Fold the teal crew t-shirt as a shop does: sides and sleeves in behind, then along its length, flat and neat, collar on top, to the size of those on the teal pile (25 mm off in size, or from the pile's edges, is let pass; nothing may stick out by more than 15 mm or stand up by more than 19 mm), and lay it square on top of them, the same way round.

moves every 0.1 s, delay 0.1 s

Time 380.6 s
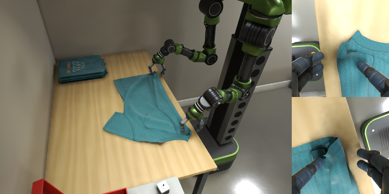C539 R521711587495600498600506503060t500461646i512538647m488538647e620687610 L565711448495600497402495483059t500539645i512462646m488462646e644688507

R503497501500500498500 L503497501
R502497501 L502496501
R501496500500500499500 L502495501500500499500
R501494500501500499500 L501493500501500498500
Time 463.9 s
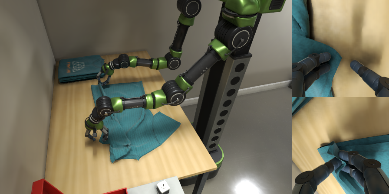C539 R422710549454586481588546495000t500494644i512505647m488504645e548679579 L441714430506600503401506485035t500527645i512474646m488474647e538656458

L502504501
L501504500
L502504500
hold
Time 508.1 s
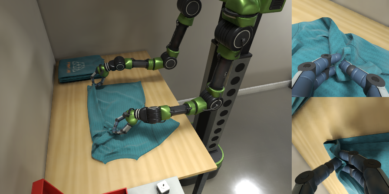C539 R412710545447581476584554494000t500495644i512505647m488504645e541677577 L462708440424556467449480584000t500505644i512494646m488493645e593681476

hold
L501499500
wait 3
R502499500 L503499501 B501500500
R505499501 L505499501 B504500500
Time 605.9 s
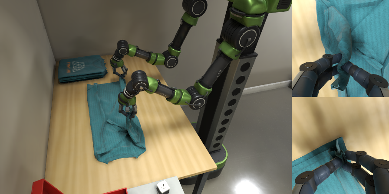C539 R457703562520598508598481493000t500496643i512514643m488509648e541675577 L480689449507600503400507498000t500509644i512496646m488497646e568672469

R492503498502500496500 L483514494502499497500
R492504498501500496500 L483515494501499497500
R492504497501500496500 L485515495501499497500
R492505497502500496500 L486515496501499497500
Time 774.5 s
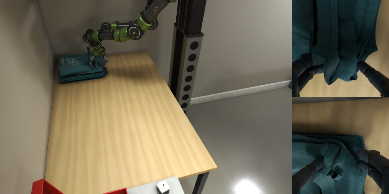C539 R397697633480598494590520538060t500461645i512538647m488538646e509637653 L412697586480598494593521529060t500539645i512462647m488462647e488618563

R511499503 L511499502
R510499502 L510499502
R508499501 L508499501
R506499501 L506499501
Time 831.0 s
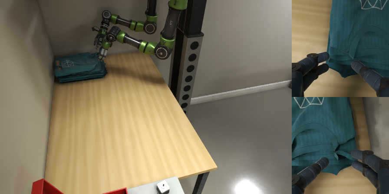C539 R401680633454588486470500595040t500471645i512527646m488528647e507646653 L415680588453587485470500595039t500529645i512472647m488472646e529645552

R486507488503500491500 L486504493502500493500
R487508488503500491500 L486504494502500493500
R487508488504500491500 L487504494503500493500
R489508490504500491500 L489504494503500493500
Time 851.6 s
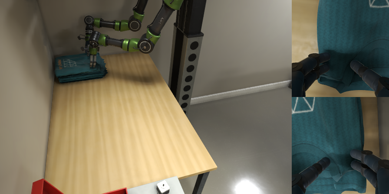C539 R383692627477597493470500595036t500473646i512526647m488526647e477640652 L400692586479598493470501595035t500527646i512474647m488474647e503636556

R502498500t500496500i500504500m500503500 L502498499t500504500i500496500m500497500
R502497500501498501500t500488500i500512500m500511500 L502498499499502501500t500512500i500488500m500488500
R502497500501496503500i500511500 L503497499498504501500
R502496500502494504500 L503496499497506502500
R503495501502492505500 L504494499496508503500
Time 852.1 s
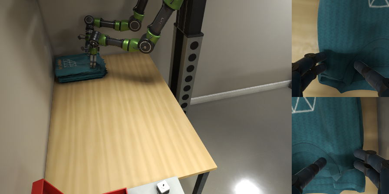C539 R384692627476597493468499595053t500464646i512535647m488534647e478640652 L401692586478597492472501596053t500536646i512466647m488466647e503636556

R503493501503490507500 L505493499495510504500
R504493502504489508500 L506493499493512504500
R504493502504488509500 L506492499492513505500
R504493502504487509500 L506492499492514505500
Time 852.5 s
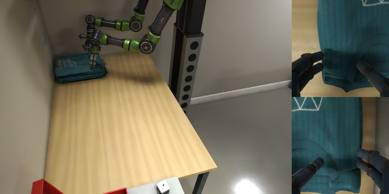C539 R384690628470595493458493591059t500461645i512537647m488537647e480641652 L402690586473596489483506598059t500539646i512463647m488462647e505637556

R504493502504486509500 L506493499493514505500
R503493502504486509500 L506494499492514504500
R504493502504486509500 L506494499492514504500
R505494502504487509500 L505493499492514504500
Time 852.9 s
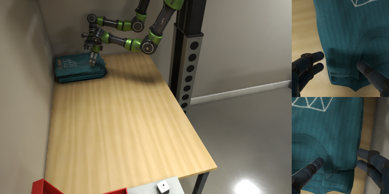C539 R385687629459591491443482581059t500461645i512537647m488537647e484642652 L403687586465592485501517599059t500539646i512462647m488462647e508638556

R504494502504487509500 L505494499493514505500
R504495502504487509500 L506495499492514505500
R504496503505486509500 L506496499492514505500
R505497503504486510500 L506496499492514504500
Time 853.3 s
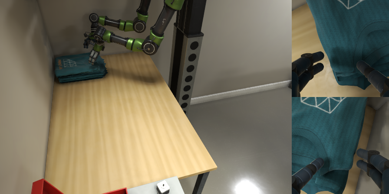C539 R386686630452587489435473571059t500461645i512537647m488537647e487643652 L405685585457589483515525596059t500539646i512462647m488462647e510639556

R504497503504487510500 L506497499493514504500
R505498502504487509500 L506498499493514504500
R504498503505487509500 L506499499492514504500
R504498502506486507500 L506499499491514502500
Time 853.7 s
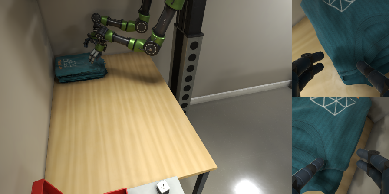C539 R387685631444581484428462558059t500461645i512537647m488537647e491644652 L406684585450585483530535589059t500539646i512462647m488462647e512640556

R504499503508487505500 L505499499491513500500
R504499502510487503500 L505500499490513499500
R504500502510487503500 L505500500490513499500
R504499502510487503500 L505499500490513499500
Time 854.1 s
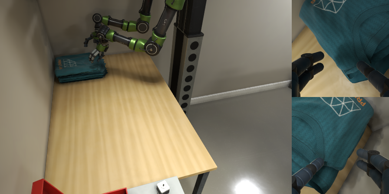C539 R388685632441579482422451539059t500461645i512537647m488537647e492644652 L408684585446582482545546577059t500539646i512462647m488462647e513640557

R505499502510486503500 L505499500490513498500
R505499502510487503500 L506499499491513498500
R505499502510487503500 L506500499491513498500
R504500502510487503500 L506500499490514498500
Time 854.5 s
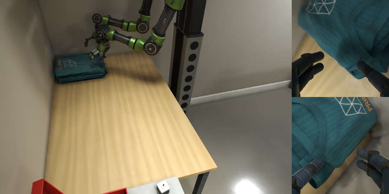C539 R389685633441579481419445519059t500461645i512537647m488537647e493644652 L409684585444581482557553562059t500539646i512462647m488462647e512640558

R504499502510487503500 L505500500490514498500
R504500502510487503500 L505501500490513499500
R505500502510487503500 L505501500490513499500
R505500502510487503500 L505501500491512499500
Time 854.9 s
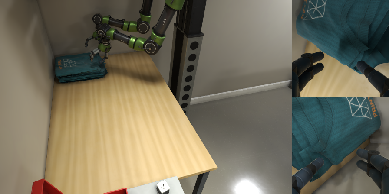C539 R390685634442579481420440499059t500461645i512537647m488537647e494644652 L411685585443580482567559545059t500539646i512462647m488462647e512640559

R504499502509488503500 L505501500492512498500
R504500502508490503500 L505501500493510499500
R503500501506492502500 L504501500494508499500
R503500501504495501500 L503500500496505499500
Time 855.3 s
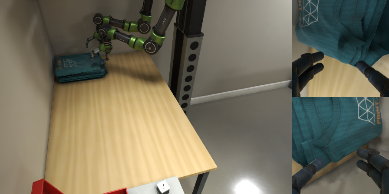C539 R391685635441579481423439481059t500461645i512537647m488537647e495645651 L412685585441579482574561529059t500539646i512462647m488462647e512640560

R502499500503497501500 L502500499497503499500
hold
hold
hold
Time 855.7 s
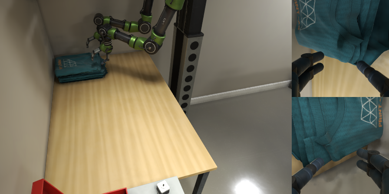C539 R391685635441579482425439477059t500461645i512537647m488537647e496645651 L412686585442579481575561524059t500539646i512462647m488462647e512640560

hold
R500500499 L499500499
R498502499 L497501498
R496503498 L495503497
R494504498 L494504496
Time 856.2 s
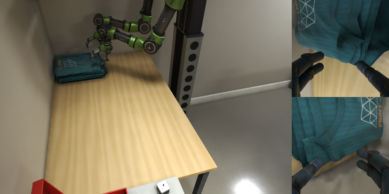C539 R391686635441579482425439477059t500461645i512537647m488537647e495645651 L412686585442579481575561524059t500539646i512462647m488462647e512640560

R494505497 L492505495500500501500
R493506497 L492506495
R494507497 L493507496
R495508498 L496508497
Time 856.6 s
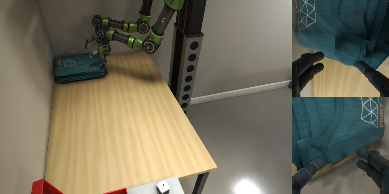C539 R388689634441579482425439477059t500461645i512537647m488537647e492644651 L408689583441579481575562524059t500539646i512462647m488462647e509639560

R497509498 L497508498
R499509499 L499508498
R500509499500499501500 L500508499
R500508499 L500508499
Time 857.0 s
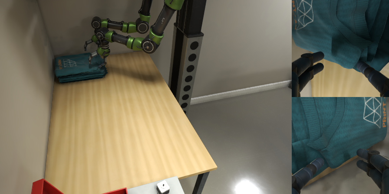C539 R387692633441579482425439476059t500461645i512537647m488537647e492644651 L407692583441579481575562524059t500539646i512462647m488462647e509638560

R499506499 L500506499
R499504499500500500500 L499503499
R498501499 L499501499
R497500498 L498500499
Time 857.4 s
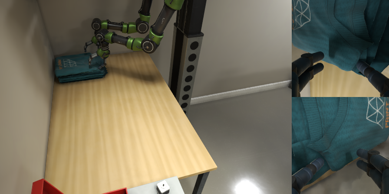C539 R386694633441579481425438476059t500461645i512537647m488537647e491644651 L406694583441579481575562524059t500539646i512462647m488462647e508638560

R496499498 L497499498
R496499498 L496499498
R495499498 L496499498
R495499497 L496500498
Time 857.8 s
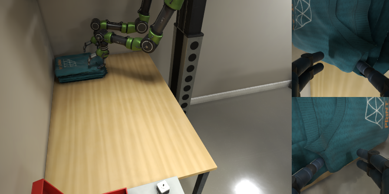C539 R384694633441579481425438476059t500461645i512537647m488537647e490644650 L405694582441579481575562524059t500539646i512462647m488462647e507638560

R495499497 L496499498
R496499497 L497499498
R496499498 L497499498
hold
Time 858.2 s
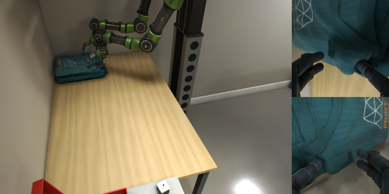C539 R382694632441579481425438476059t500461645i512537647m488537647e488643650 L403694582441579481575562524059t500539646i512462647m488462647e506637560

R498499499 L499499499
hold
hold
hold
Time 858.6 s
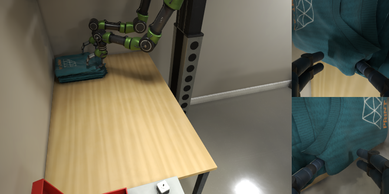C539 R381694632441579481425438476059t500461645i512537647m488537647e487643650 L403694582441579481575562524059t500539646i512462647m488462647e505637560

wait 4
R501499499500500501500t500501500 L501499499500501501500
R501498499500500502500 L500498499499501502500
R500497499499500503500 L500497499
R499497499499500503500 L500496500499500503500
R499497499499500504500 L499496500499500504500
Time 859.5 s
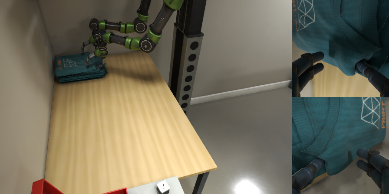C539 R381693631439577481427436477059t500461645i512537647m488537647e488643650 L402693581439577481574564523059t500539646i512462647m488462647e506637560

R498496498499500505500 L499496499499500505500
R498496498499500505500 L498496499498500505500
R498496498498500505500t500499500 L498497498498500505500
R498496498498500505500 L498497499499500505500
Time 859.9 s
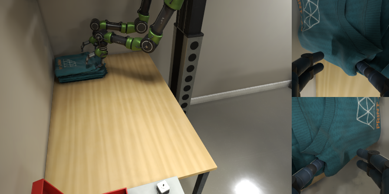C539 R380692631435573480430432478059t500461645i512537647m488537647e489643650 L401692581435573480570568521059t500539646i512462647m488462647e507638560

R498497499 L498497499499500504500
R498497499499500503500 L499497499499500503500
R499498499 L499497499
R499498499500500502500t500501500 L499498499500500502500
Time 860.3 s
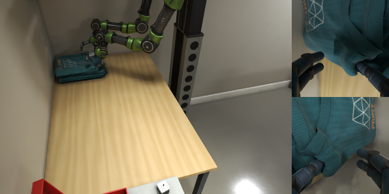C539 R379692631432570478433429479059t500461645i512537647m488537647e490644650 L400691581432570479567571521059t500539646i512462647m488462647e508638560

hold
hold
hold
hold
R502501500500500499500t500504500i500496500m500495500 L502500500500500498500t500496500i500504500m500505500
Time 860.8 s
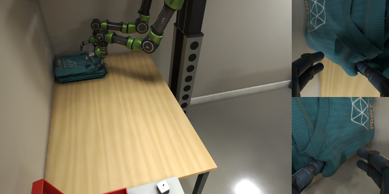C539 R378691631432570479434428479059t500461646i512537647m488537647e491644650 L400691581431569479566572521059t500539646i512462647m488462647e508638560

R502502500501501497500t500505500i500495500 L502502500501500497500t500495500i500505500
R502502500501501496500t500505500i500495500m500494500 L502502500501500496500t500495500i500505500m500505500
R502502500502500495500t500505500i500495500m500494500 L502502500502500495500t500495500i500505500m500506500
R503502500502500495500t500505500i500495500m500494500 L503502500502500495500t500495500i500505500m500506500
